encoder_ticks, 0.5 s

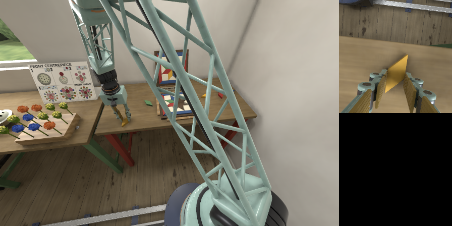R joints -38 37 110 0 33 39, 601 443 37, 0 0 -100, 3 100 0, 38. Torso joints 25. Base. Camera 58 199 653, 66 -9 -75, -13 -99 0
1618,2469,3297,2050,2424,2493,38,25,0,0,2048

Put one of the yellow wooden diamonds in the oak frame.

1619,2450,3292,2050,2448,2492,1,25,0,0,2048
